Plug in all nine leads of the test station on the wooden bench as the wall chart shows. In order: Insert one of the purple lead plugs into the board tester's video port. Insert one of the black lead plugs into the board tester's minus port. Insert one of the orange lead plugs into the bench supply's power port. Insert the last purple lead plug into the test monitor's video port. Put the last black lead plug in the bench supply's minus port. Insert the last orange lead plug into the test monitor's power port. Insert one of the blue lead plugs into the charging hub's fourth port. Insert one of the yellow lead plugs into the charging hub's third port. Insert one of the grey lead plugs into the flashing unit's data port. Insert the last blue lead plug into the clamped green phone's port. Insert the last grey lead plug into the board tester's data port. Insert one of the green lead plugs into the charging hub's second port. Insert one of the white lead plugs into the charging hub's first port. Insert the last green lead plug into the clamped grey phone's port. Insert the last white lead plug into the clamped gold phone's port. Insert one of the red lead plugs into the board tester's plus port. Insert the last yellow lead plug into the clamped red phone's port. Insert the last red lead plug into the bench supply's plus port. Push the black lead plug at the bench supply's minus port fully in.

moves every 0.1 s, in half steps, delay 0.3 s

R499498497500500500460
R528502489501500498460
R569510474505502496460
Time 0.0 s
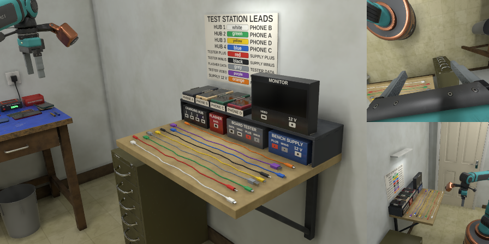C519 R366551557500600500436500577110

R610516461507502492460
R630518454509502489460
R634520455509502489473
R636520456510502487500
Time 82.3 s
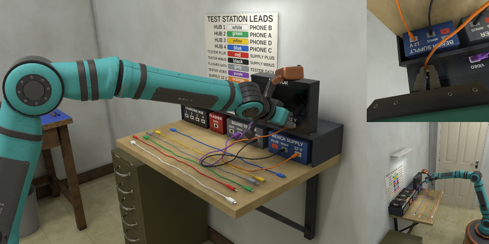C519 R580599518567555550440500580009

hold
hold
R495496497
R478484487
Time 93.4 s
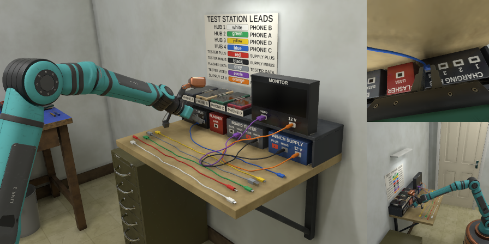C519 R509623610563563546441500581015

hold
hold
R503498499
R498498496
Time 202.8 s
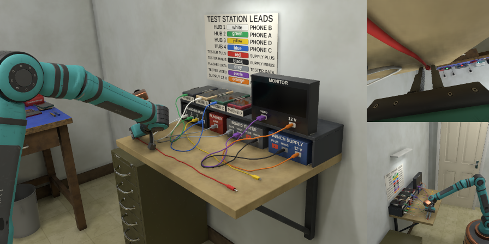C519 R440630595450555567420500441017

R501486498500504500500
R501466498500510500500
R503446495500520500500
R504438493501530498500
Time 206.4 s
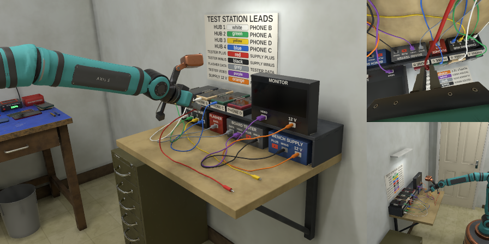C519 R509590553561555558431499573009

R592586525
R564598529
R541602525
R521576512
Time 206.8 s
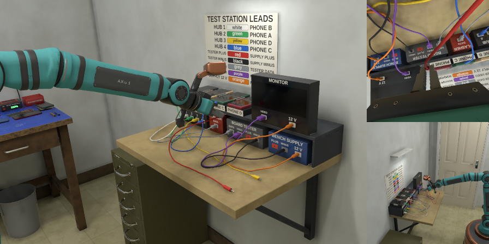C519 R529599549567555550440499580009

hold
R500510500
hold
hold
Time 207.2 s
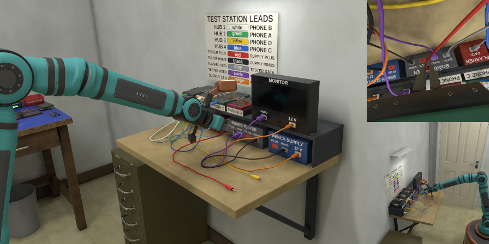C519 R536614553567555550441500581009

hold
hold
hold
hold
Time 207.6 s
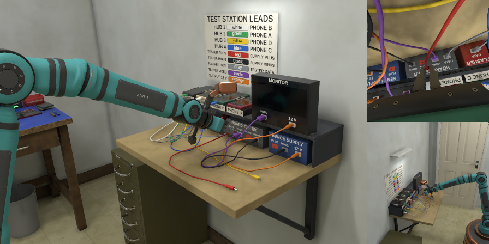C519 R536615553567555550441500581009

R497496501
hold
hold
hold
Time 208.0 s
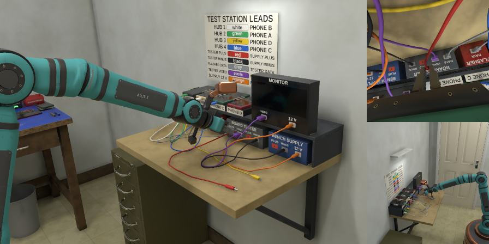C519 R536615553567555550441500581009

R515516495
R532534493
R544546493
R544542496501500498500
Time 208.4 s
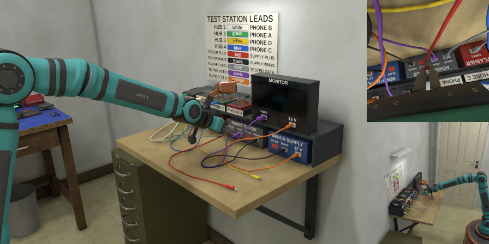C519 R536615553567555550441500581009

R534526502
R525512505
R516502508
R512498507
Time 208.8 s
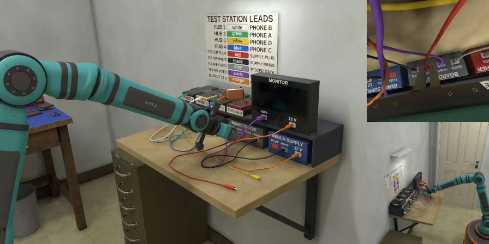C519 R542622552568554550441500581009

R509498508
R509498508
R509498508
R509496508
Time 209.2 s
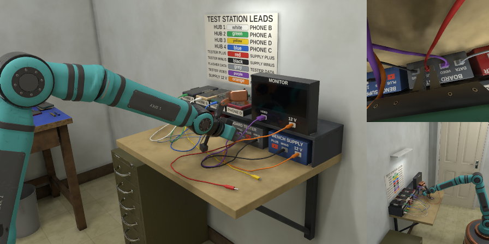C519 R546623554568554550441500581009

R509496508
R509496508
R511496509
R513496510
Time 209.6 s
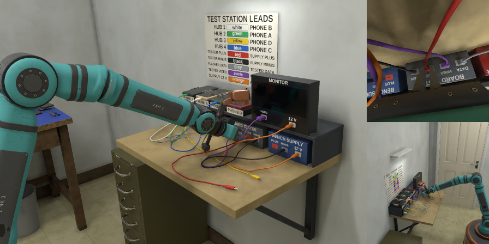C519 R547623555568554550441500581009

R512496512
R512496512
hold
R509498508
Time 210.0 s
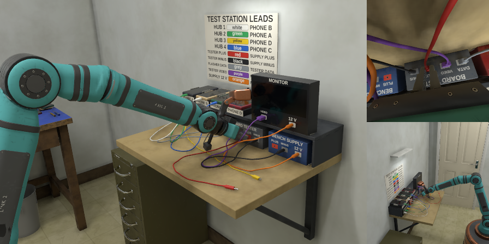C519 R549623556567555550441500581009

hold
hold
R499498502
R496498500
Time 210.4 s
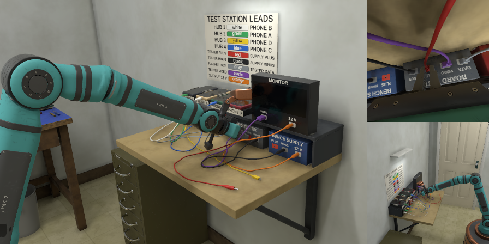C519 R550623557567555550441500581009

R495498497
hold
hold
hold
R497496498
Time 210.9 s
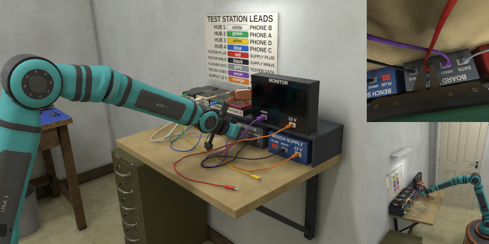C519 R550623557568554550441500581009

R496496500499500502510
hold
hold
R498498499
R498496496
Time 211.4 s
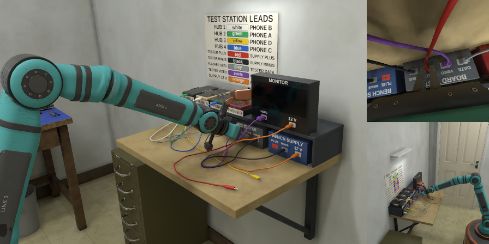C519 R550623557568554550441500581012

R482482487
R462462470
R436438452
R418420439
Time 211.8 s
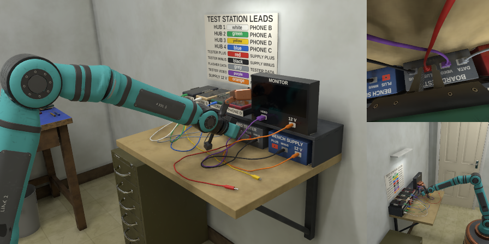C519 R549623557568554550441500581019

R408414431
R409414429500502500500
R426426432499508502500
R445438439498514503500
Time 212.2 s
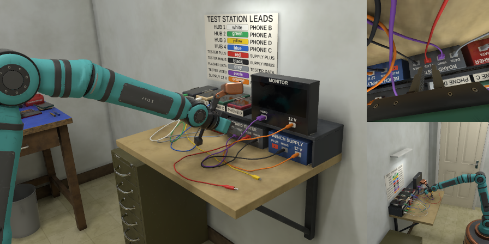C519 R539613549568554550441500581019

R465450442497522505500
R482456440496530507500
R495460439495538509500
R507466439495546509500
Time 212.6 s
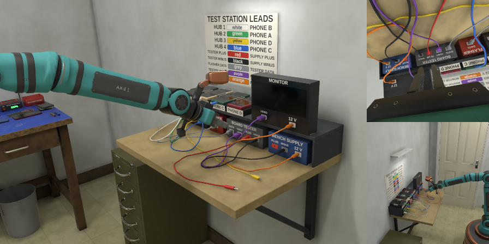C519 R527602538569555546445499583019

R514472441495550509500
R518482443496552507500
R520488447496550507500
R521496450497550505500
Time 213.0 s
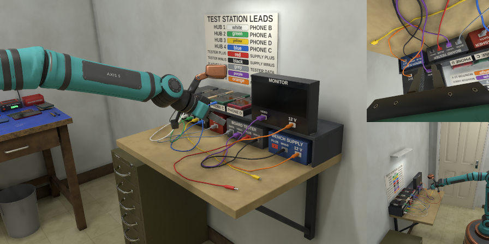C519 R526596528575560530464499593019

R522502452500552504500
R521506457500552504500
R520510458499552502500
R519512460499552502500
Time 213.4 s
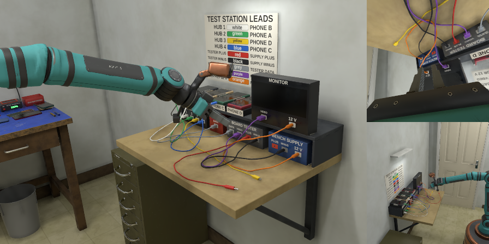C519 R530594520577563507491500600019

R521516461499552502500
R521518461499552502500
R522520464499550502500
R522522464499550502500
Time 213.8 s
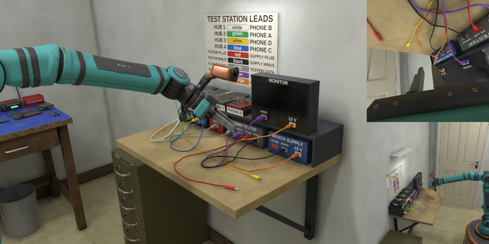C519 R533596513575564485521499598019

R521524466499552502500
R522526464499552502500
R522532464499552502500
R524540461499550502500
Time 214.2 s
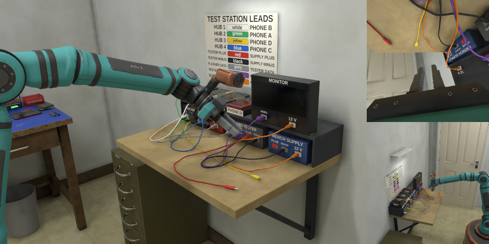C519 R537599507568564464548499588019

R524554461499548502500
R524574463497534501500
R520584470498520499500
R512564479
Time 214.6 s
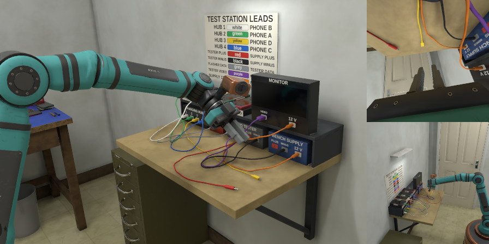C519 R541605501554565446571499570019

R503534490500502500500
R500508496
hold
hold
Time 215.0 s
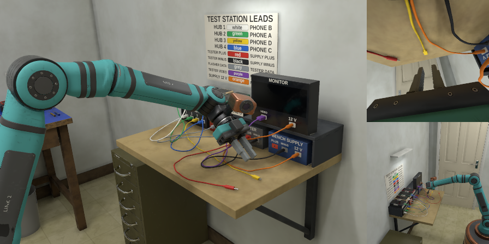C519 R544617496547564439579500561019

R499500497
R506520490
R513542482
R515554479
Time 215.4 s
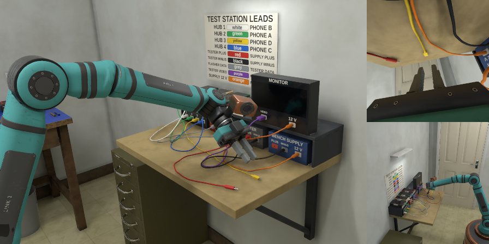C519 R545618496547564440579500561019

R513550482
R505538487
R501526494
R499516497
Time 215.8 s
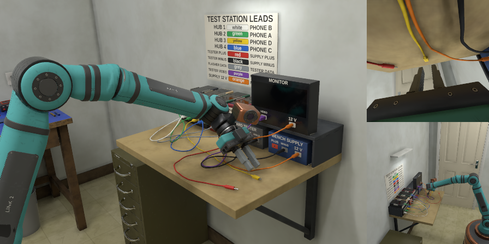C519 R547624493547564439579500561019

hold
R498502499
hold
R497498501500500500480
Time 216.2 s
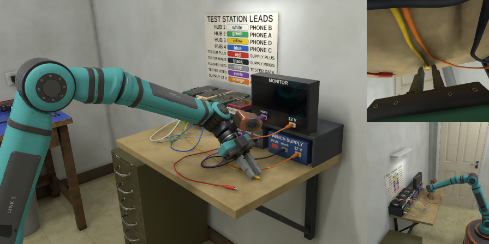C519 R547629492547564440579500561019

hold
hold
hold
R498486499500498500500
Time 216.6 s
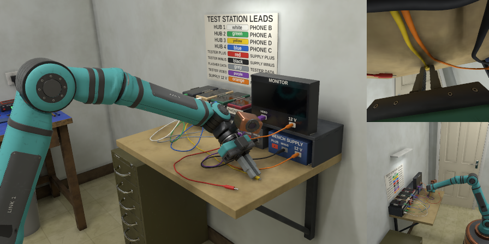C519 R547630492547564440579500561011

R497466501500492500500
R496448502500482500500
R496438507500470500500
R495438509501460498500
R495440509501456498500
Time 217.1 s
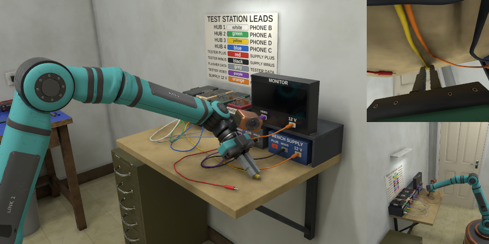C519 R547627492548564440578500563011

R493450508501462498500
hold
R496486502
hold
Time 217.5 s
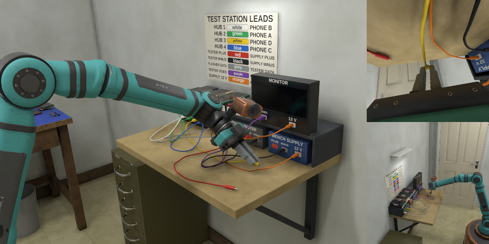C519 R547617493560564452562500578011

hold
R498496499
R497492498500498500500
R487476499500484500500
R472454500500468500500
R461436500500456500500
